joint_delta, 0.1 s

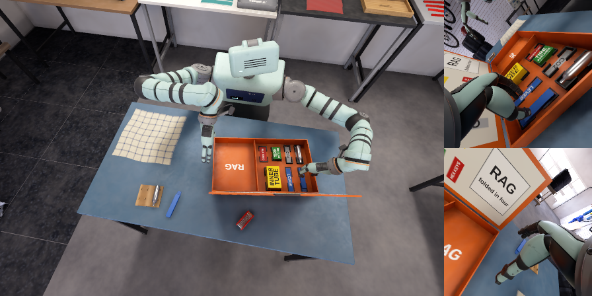R joints 130 64 -67 109 -135 116 -146, 557 -100 190, 0 0 -100, 100 0 0, 81, tips 13 -10 103, 18 89 104, 3 90 105. L joints 70 84 -23 94 156 -108 -16, 538 310 71, -1 0 -100, -11 99 0, 29, tips 12 -18 105, 18 -60 105, 3 -60 105. Torso joints 72. Base. Camera 929 -3 879, -49 -7 -87, -16 99 2

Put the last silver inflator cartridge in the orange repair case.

L533504489490521477522499t500499500i500500500m500500500 B500500500
